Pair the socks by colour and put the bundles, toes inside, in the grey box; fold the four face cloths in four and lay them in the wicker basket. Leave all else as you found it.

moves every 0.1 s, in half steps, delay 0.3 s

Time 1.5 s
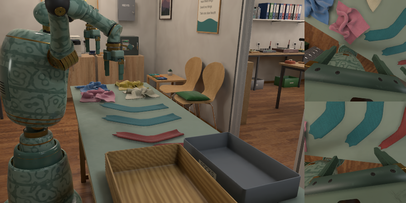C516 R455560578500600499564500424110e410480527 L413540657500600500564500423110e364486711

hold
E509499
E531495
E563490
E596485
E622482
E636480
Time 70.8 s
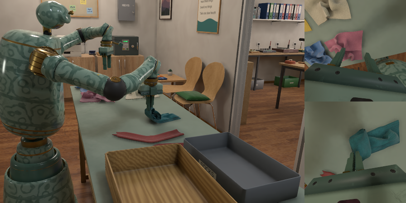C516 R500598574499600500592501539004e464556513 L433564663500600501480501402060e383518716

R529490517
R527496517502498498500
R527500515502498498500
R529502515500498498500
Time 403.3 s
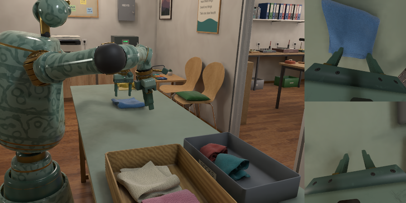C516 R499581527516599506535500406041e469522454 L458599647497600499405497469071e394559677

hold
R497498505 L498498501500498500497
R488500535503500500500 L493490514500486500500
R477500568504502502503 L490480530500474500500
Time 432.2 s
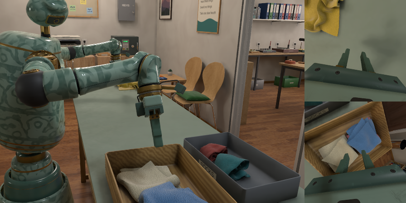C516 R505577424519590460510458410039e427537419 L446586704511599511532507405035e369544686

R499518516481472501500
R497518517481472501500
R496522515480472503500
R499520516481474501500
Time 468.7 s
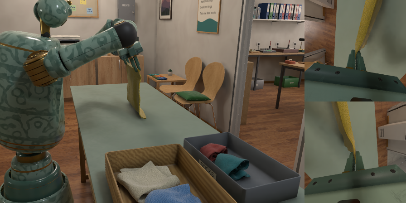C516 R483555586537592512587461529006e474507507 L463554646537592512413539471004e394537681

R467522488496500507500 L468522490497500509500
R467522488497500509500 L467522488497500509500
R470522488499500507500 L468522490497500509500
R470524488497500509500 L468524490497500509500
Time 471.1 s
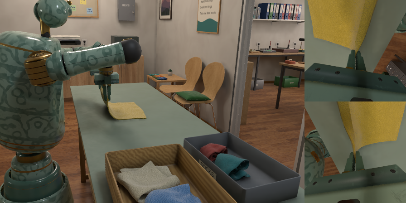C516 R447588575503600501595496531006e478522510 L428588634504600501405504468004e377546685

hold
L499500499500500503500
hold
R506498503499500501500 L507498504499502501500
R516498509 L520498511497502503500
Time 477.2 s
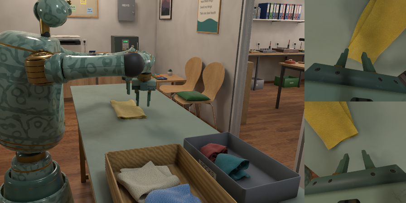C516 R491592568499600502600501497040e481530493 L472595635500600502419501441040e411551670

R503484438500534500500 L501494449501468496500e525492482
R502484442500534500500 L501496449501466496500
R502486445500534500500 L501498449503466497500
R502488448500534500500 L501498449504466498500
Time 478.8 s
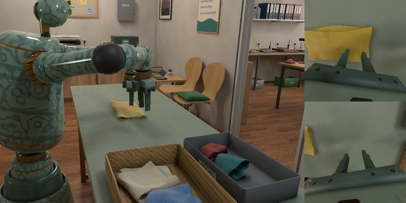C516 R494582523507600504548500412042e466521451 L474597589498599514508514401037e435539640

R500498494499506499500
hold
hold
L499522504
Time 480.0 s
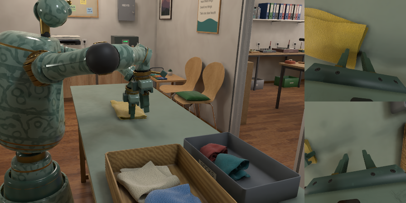C516 R494581518509600502531500405043e464521448 L475611582495598517526518405037e438547633

hold
hold
hold
L497506503501500501492
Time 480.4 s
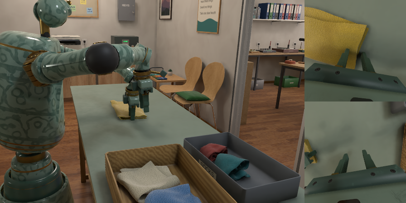C516 R494581518509600502531500405043e464521448 L475612582495599517526517405037e438547633

L497506506504500501487
L496506507
L496504507504500501490
L496504510509500503490
L496504510509500503494
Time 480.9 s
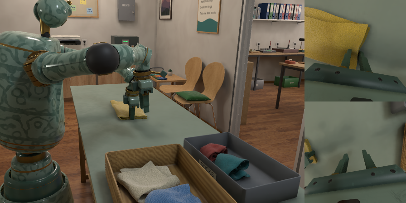C516 R494581518509600502531500405043e464521448 L475612582495598518526519405025e438547633

L497504509507500501500
L497504509504500501494
L497504509
L498508511501500501500
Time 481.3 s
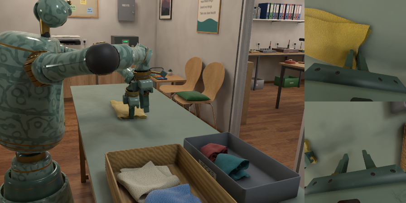C516 R494581518509600503531500405043e464521448 L474612583494597522526523406013e439546631

L497508509503500503500
hold
L499506507
hold
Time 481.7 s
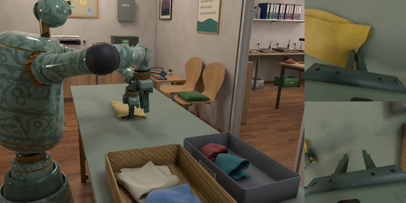C516 R494581518509600503531500405043e464521448 L474612584494597524526525407008e439545631

L497508506
hold
hold
L497492506491500497500
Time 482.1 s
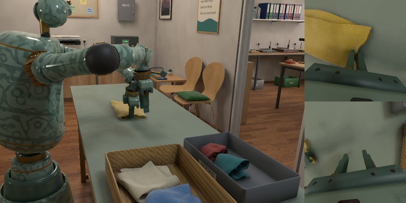C516 R494581518509600502531500405043e464521448 L474612585493597525525526407008e439545631

L496476510484500496500
L496470513481500494500
L495466509480500495500
L495464509480500495500
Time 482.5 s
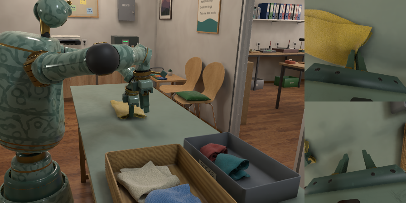C516 R494581518509600502531500405043e464521448 L474609586495598519526520405006e437544635

L496466510480500495500
L496470513481500496500
L494470516483500495500
L494470516483498495500
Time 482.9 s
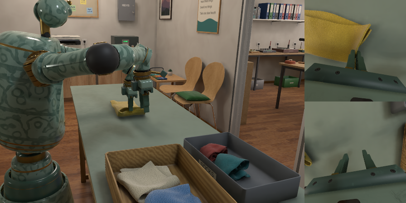C516 R494581518509600503531500405043e464521448 L473602588499600504526504404005e433543646

L494472519483498495500e472510539
L494472521483498495500
L494474524484500496500
L492474526484500496500
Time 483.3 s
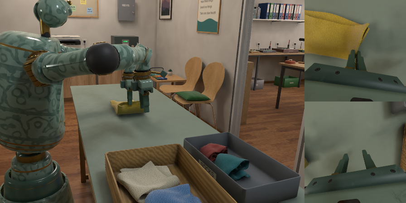C516 R494581518509600503531500405043e464521448 L472596592503600491527490404005e427544655

L491476524484498496500
L494486516489498498500
hold
hold
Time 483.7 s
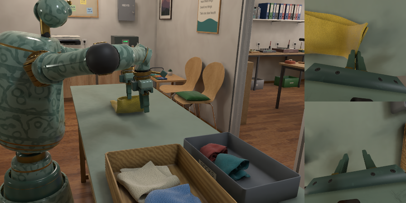C516 R494581518509600503531500405043e464521448 L470590597507597479527478406005e419545663

hold
hold
hold
L495490514494500497500
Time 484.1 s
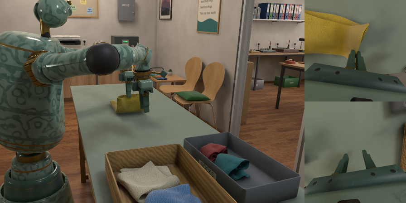C516 R494581518509600502531500405043e464521448 L470590598507597477527476407005e418545664

L488480530487500496500
L484480537484500496500
L486484536484500496500
L487488534486502495500
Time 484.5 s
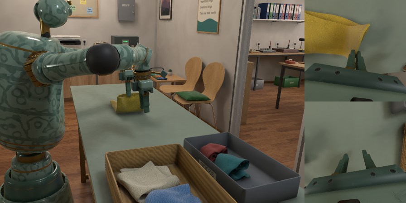C516 R494581518509600503531500405043e464521448 L469588601508596472527471408005e414546668

L486490536484502496500
L484492537484500496500
L486496536486500495500
L487502537486500495500
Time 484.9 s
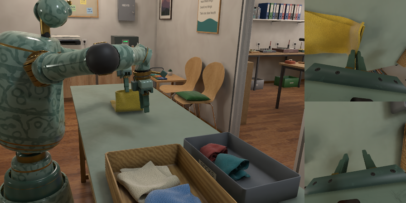C516 R494581518508600503531500405043e464521448 L466585609511592461525460412005e404548675

L487506537486500498500
L486508536486500498500
L487510537487500496500
L487514537486500495500
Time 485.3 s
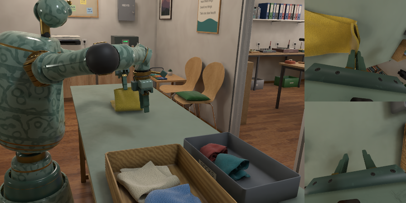C516 R494581518509600503531500405043e464521448 L464585617514586451524449417005e394551680

L487514534486500495500
L487516534487500496500
L487516534489500498500
L487518532489500498500
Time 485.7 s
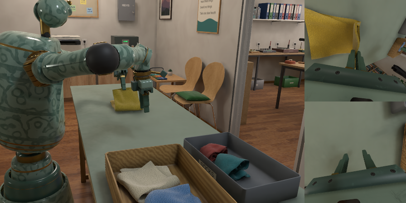C516 R494581518509600503531500405043e464521448 L461588625517580442522440423005e384553682

L488520530489500498500
L488524530490500496500
L490526529490500496500
L490526529489500498500
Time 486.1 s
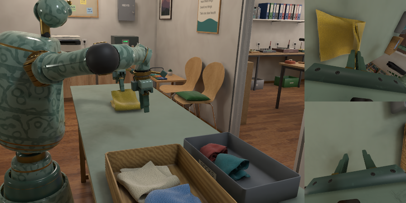C516 R494581518509600503531500405043e464521448 L458592633518574436521433429005e377555684

L490528529491500497500
L490528529493500496500
L488526527493500499500
L490528526493500499500
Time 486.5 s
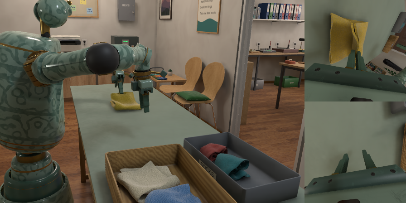C516 R494581518509600502531500405043e464521448 L456598639520569430519427434005e373557684

L492528523
L495516514499500499500
hold
hold
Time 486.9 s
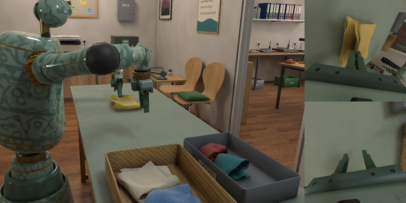C516 R494581518509600502531500405043e464521448 L454604645521565427518424438005e371559683

L499500499
hold
L497500506
L494502516
L492502517499500501505
L495502512
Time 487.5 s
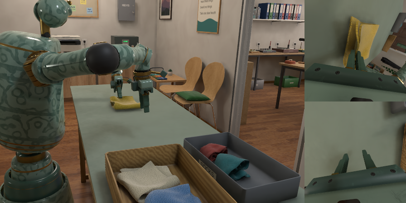C516 R494581518509600502531500405043e464521448 L454605646521565427518424438005e370559683

L499500504500500500510
L500496500
L499494499500500500507
L499494499
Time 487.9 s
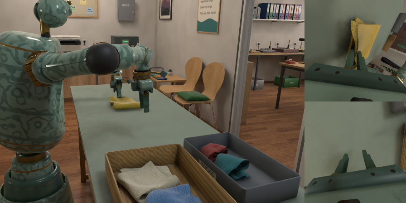C516 R494581518509600502531500405043e464521448 L453606649521564426518423438015e370559683

L497492506
L494490519
L490490529500500500503
L487488537
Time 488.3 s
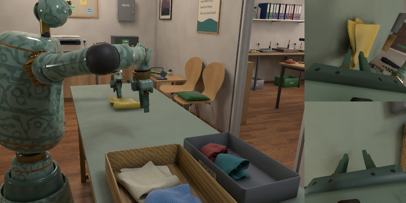C516 R494581518509600502531500405043e464521448 L453605649521564426518423438022e370559684

L483486542504500501505
L482482543513498504500
L480476545521498506507
L476468549527498509500
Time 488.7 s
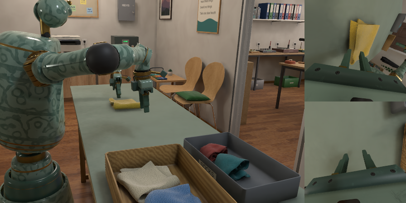C516 R494581518509600502531500405043e464521448 L451602656521565427518424438030e368557684

L472462553530498509506
L467454559530498509500
L461448565530498509507
L459442568532498510500
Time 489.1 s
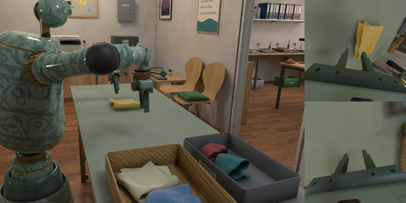C516 R494581518509600502531500405043e464521448 L446597667519577439523436426043e364550686

L465452555524498509500
L483476528512500505500
L496496507
hold
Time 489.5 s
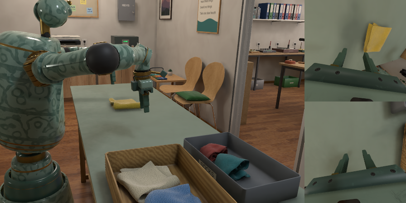C516 R494581518509600502531500405043e464521448 L438585681514590459528457414050e360544686

hold
R502490474499486501500 L499498499
R507484449499472501497
R508484442499466501500
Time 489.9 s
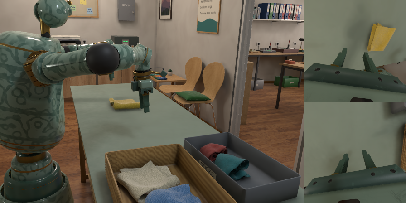C516 R494581518508600502531500405043e464521448 L437584683513591461528459413050e360543686

R508486442497466503500
R508488445497468503500
R508490445496468502500
R506494443496468502500
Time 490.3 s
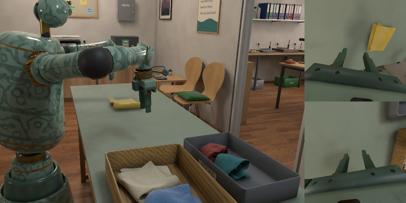C516 R495578508506600503550500414040e458524440 L437584683513591461528459413050e360543686

R506496443496468502500
R506496443496466502500
R506496446497466503500
R506498446497468503500
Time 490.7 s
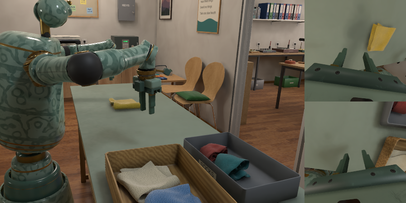C516 R497577495503600502570499429040e452527434 L437584683513591461528459413050e360543686

R504500446496468502497
R504502446497468500500
R506502446499468499500
R505506445499466499500
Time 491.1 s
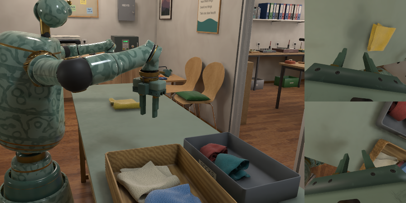C516 R498576483500600501586500449040e447530430 L437584683513591461528459413050e360543686

R504510446499466499500
R505514447499468499500
R504518446499468499500
R502520448499468499500
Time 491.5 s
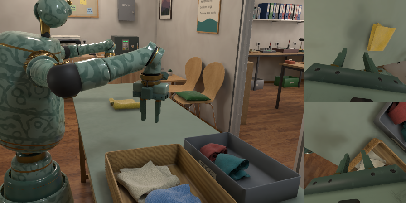C516 R499578471500600500596500473037e442533426 L437584683513591461528459413050e360543686

R502522448499466499497
R504526449500466497500
R504528449501468499500
R502530448500468500500
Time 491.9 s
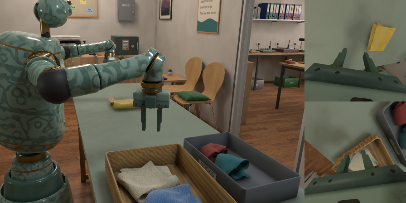C516 R500582459500600500600500498036e437536423 L437584683513591461528459413050e360543686

R501530452499470499500
R500518470499482499500
hold
R500500500499498499500
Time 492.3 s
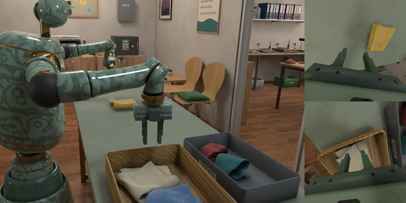C516 R501588448499600501597500523034e433538421 L437584683513591461528459413050e360543686

hold
hold
E498500
E485499
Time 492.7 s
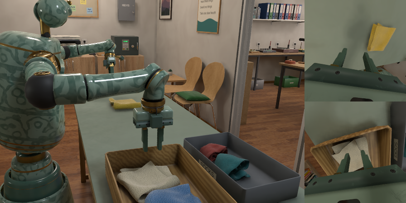C516 R501590446500600500596500528034e432538421 L437584683513591461528459413050e360543686

E461496
E429493
E399490
E373487
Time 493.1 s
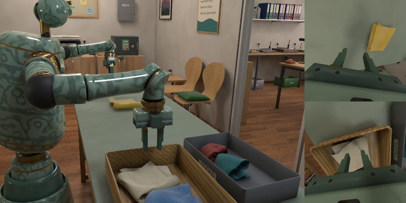C516 R501590446500600500596500528034e432538421 L437584683513591461528459413050e360543686

E355485
E347485
E349485
E361486
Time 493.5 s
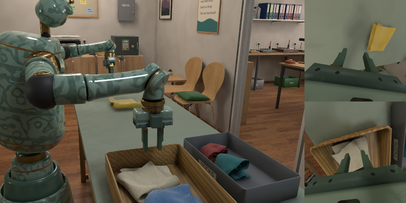C516 R501590446500600500596500528034e432538421 L437584683513591461528459413050e360543686

E382488
E410491
E445494
hold
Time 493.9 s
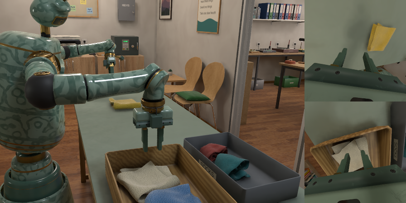C516 R501590446500600500596500528034e432538421 L437584683513591461528459413050e360543686

hold
hold
hold
hold
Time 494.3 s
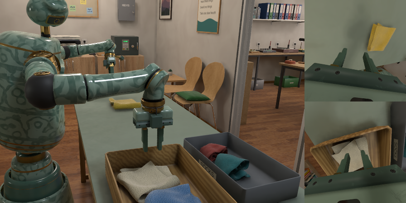C516 R501590446500600500596500528034e432538421 L437584683513591461528459413050e360543686

hold
R498526504500498503500
R498550507499494506500
R498554507498492507500
R498548504498494507500
R500538503499494506500
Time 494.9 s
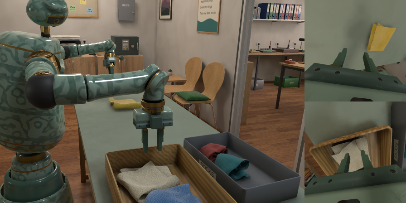C516 R501594446498600499596502530034e433538422 L437584683513591461528459413050e360543686

R498530501
R498522501500498500500
R500518500
R500514500500500500497
